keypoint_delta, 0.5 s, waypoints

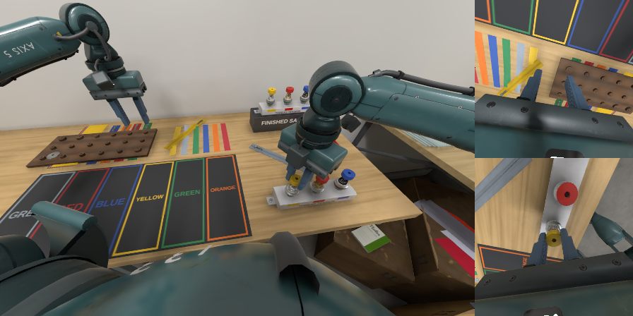R 138 298 227, 1 100 -1, 59 -1 -81, 24. L -291 242 397, 1 100 0, -98 1 -18, 43. Base. Head 15 45. Camera 384, 0 71 71, 100 0 0

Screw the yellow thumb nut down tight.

R500500499533500484464501519 L500500500 B500500500
